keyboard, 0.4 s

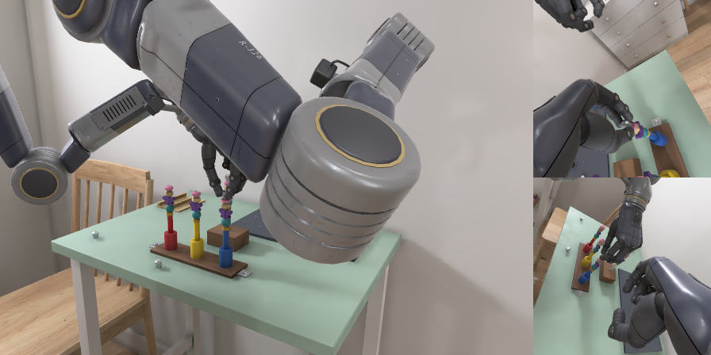R 61 149 626, -11 98 14, -63 -17 75, 14, tips 17 27 106, 17 67 108, 6 44 74, -10 40 66, -21 39 59. L -76 223 727, 4 100 -1, -94 4 34, 5, tips 17 -37 124, 24 -57 125, 6 -56 125, -10 -43 56, -22 -42 51. Base. Camera 391, 1 26 97, 100 -2 0

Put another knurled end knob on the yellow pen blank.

L> d1 q15 z6 thumb 3 15 5 index 2 -10 3 middle 0 -8 2 ring 0 1 0 little 0 1 1
